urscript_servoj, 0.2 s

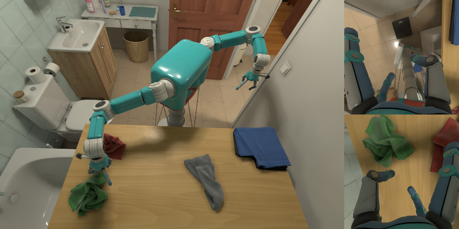R joints -57 54 79 99 70 -109 -115, -8 -749 1020, -3 -18 -98, 32 93 -18, 43, tips 0 -28 123, 96 0 108, 0 28 123, -96 0 109. L joints 94 64 -73 112 -75 90 39, 416 210 1060, 0 0 -100, 87 -49 0, 50, tips 0 32 123, 96 0 108, 0 -32 123, -96 0 108. Torso joints 449. Base. Camera 393 -787 1881, -28 50 -82, 84 54 4
servoj([-1.0009, 0.9423, 1.3875, 1.7280, 1.2260, -1.8942, -1.9989]) # right
rq_move(169) # right
set_thumb([0.000, -0.028, 0.123]) # right
set_index([0.096, 0.000, 0.108]) # right
set_middle([0.000, 0.028, 0.123]) # right
set_ring([-0.096, 0.000, 0.109]) # right
servoj([1.6340, 1.1091, -1.2809, 1.9489, -1.3108, 1.5794, 0.6760]) # left
rq_move(154) # left
set_thumb([0.000, 0.032, 0.123]) # left
set_index([0.096, 0.000, 0.108]) # left
set_middle([0.000, -0.032, 0.123]) # left
set_ring([-0.096, 0.000, 0.108]) # left
set_torso([0.449])
set_base([0.000, 0.000, 0.0000])

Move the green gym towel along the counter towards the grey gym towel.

servoj([-1.0132, 0.9047, 1.3607, 1.8245, 1.1504, -1.8527, -1.9617]) # right
rq_move(180) # right
set_thumb([0.000, -0.024, 0.122]) # right
set_middle([0.000, 0.023, 0.121]) # right
set_ring([-0.096, 0.000, 0.108]) # right
set_index([0.096, 0.000, 0.109]) # left
set_base([0.000, 0.000, -0.0002])
